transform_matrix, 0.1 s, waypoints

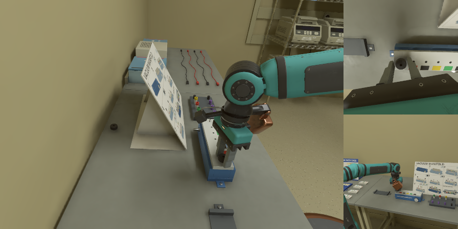R 475 -268 78, 0 -1 -100, 1 -100 1, 35. Base. Camera 745 104 468, -24 -82 -52, -97 25 6
matrix: 1.000 0.012 0.003 0.475 0.012 -1.000 -0.006 -0.268 0.003 0.006 -1.000 0.078; gripper: 0.035
base: 0.000 0.000 0.000

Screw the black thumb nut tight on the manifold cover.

matrix: 0.808 0.589 0.005 0.474 0.589 -0.808 -0.002 -0.268 0.003 0.004 -1.000 0.078
base: -0.001 0.001 0.000
